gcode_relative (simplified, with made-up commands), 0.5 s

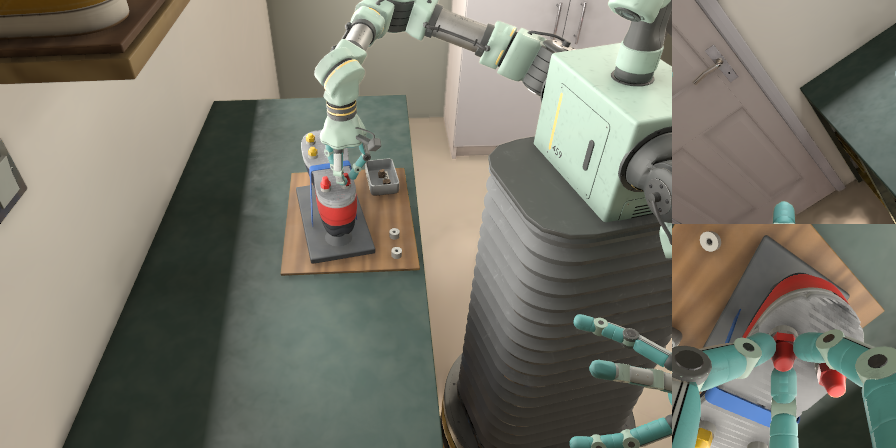R 507 -183 224, 0 0 -100, 100 4 0, 15, tips 0 -15 147, 14 8 146, -14 8 147. L 359 478 370, 89 -45 -7, -45 -89 -2, 142, tips 0 82 147, 71 -41 147, -71 -41 147. Base. Camera 679 778 927, -11 -75 -65, -98 20 -6

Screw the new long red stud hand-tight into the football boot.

T1 G91 G1 X-0.4 Y-0.5 Z0.6 A-0.1 B0.0 C-27.2 S0.0
T1 M100 (thumb) 0.0 7.4 -3.4
T1 M100 (index) -8.1 -5.1 -3.9
T1 M100 (middle) 8.5 -4.6 -4.0
